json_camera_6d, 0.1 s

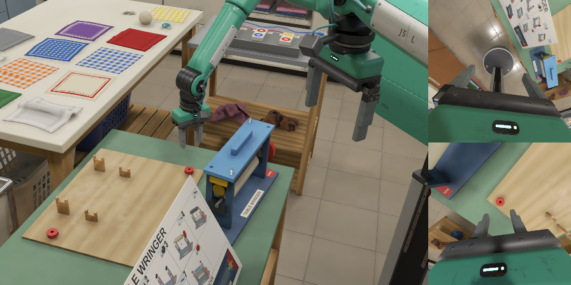R -74 -4 1564, -4 83 55, -82 29 -50, 48. L 198 -45 820, -4 83 55, -48 -50 72, 110. Base. Camera 999, 4 -83 -55
{"right": {"position": [-0.074, -0.004, 1.564], "rotation": [0.576, 0.472, -0.667, -0.817, 0.294, -0.497], "gripper": 0.048}, "left": {"position": [0.198, -0.045, 0.820], "rotation": [-0.875, 0.238, -0.423, -0.483, -0.500, 0.719], "gripper": 0.110}, "base": [0.000, 0.000, 0.000]}

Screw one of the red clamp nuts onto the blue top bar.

{"right": {"position": [-0.079, 0.032, 1.591], "rotation": [0.600, 0.471, -0.646, -0.799, 0.306, -0.518], "gripper": 0.048}, "left": {"position": [0.199, -0.045, 0.820], "rotation": [-0.875, 0.237, -0.423, -0.483, -0.501, 0.718], "gripper": 0.110}, "base": [0.000, 0.000, 0.000]}
